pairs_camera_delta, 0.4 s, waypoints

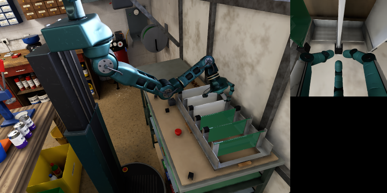R 472 -7 978, 69 50 52, 14 -80 58, 22, tips 0 -21 151, 18 10 151, -14 8 149. Base. Camera 766, -14 -81 -57

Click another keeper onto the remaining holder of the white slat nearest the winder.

position x=-27 y=-33 z=+6 rotation rx=-5.1 ry=-2.9 rz=-2.6 grip=+8 thumb thumb_x=+0 thumb_y=-2 thumb_z=+1 index index_x=+3 index_y=+1 index_z=+1 middle middle_x=-5 middle_y=+3 middle_z=+3 | base forward=+0 left=+0 turn_left=+0.0
